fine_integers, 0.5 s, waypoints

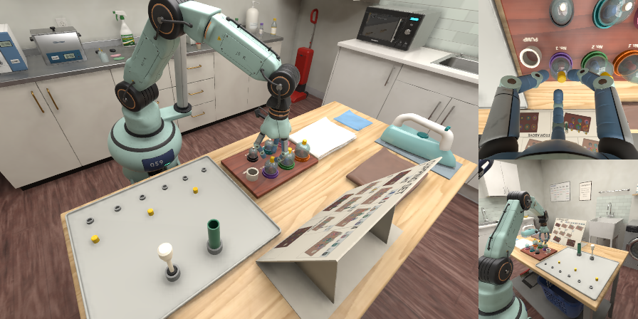R 474 257 111, -1 1 -100, 50 87 0, 35, tips 0 -25 147, 22 13 147, -22 13 146. Base. Camera 872 -198 588, -60 47 -65, 60 80 4
47415,25722,11096,-8097,-30278,-55,3471,0,-2546,14651,2227,1250,14654,-2165,1264,14628,0,0,0

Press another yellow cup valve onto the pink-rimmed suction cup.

43744,14686,12809,-8097,-30273,-47,2665,0,-2286,14663,1954,1137,14670,-2029,1176,14584,-4,3,-1
